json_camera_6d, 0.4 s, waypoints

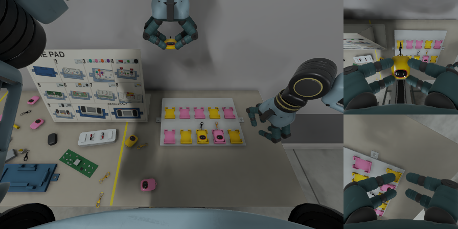R 296 47 495, 0 55 83, 39 77 -51, 17, tips 19 -17 109, 19 17 109, -19 17 109, -19 -16 109. L -3 -185 411, 0 56 83, 100 0 0, 22, tips 19 19 109, 19 -20 109, -19 -18 107, -19 19 107. Base. Head 0 56. Camera 1320, 0 -56 -83
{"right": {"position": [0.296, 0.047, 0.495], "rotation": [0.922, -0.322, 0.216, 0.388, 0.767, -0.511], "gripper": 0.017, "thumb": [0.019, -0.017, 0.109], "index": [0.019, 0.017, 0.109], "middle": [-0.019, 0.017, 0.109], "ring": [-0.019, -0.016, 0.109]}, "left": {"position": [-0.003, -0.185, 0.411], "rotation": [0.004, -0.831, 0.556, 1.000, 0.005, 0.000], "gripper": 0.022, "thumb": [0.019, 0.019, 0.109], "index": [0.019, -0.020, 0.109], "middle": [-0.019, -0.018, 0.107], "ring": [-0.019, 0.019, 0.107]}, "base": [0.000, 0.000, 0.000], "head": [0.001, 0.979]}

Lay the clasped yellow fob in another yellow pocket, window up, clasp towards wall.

{"right": {"position": [0.295, 0.048, 0.495], "rotation": [0.925, -0.310, 0.217, 0.379, 0.769, -0.514], "gripper": 0.018, "thumb": [0.019, -0.016, 0.109], "index": [0.019, 0.017, 0.109], "middle": [-0.019, 0.016, 0.109], "ring": [-0.019, -0.016, 0.109]}, "left": {"position": [-0.003, -0.128, 0.496], "rotation": [0.008, -0.829, 0.560, 1.000, 0.006, -0.005], "gripper": 0.008, "thumb": [0.019, 0.010, 0.102], "index": [0.019, -0.004, 0.097], "middle": [-0.019, -0.003, 0.096], "ring": [-0.019, 0.004, 0.097]}, "base": [0.000, -0.001, 0.000], "head": [-0.001, 0.977]}
